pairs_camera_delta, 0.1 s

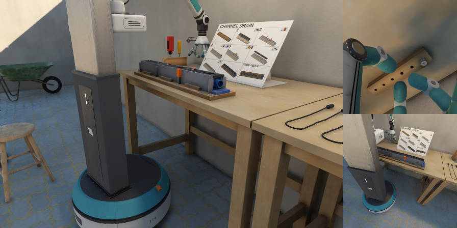R 218 -410 1638, 1 94 33, 91 -15 39, 23, tips 0 -20 133, 113 -37 129, 11 15 133, -11 16 132, -112 -37 130. Base. Camera 1100, -1 -94 -34

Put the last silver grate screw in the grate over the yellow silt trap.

position x=+19 y=-1 z=+33 rotation rx=+0.4 ry=-2.3 rz=-0.9 thumb thumb_x=+0 thumb_y=+0 thumb_z=+0 index index_x=+0 index_y=+0 index_z=+0 middle middle_x=+0 middle_y=+0 middle_z=+0 ring ring_x=+0 ring_y=+0 ring_z=+0 little little_x=+0 little_y=+1 little_z=+0 | base forward=+0 left=+0 turn_left=+0.0
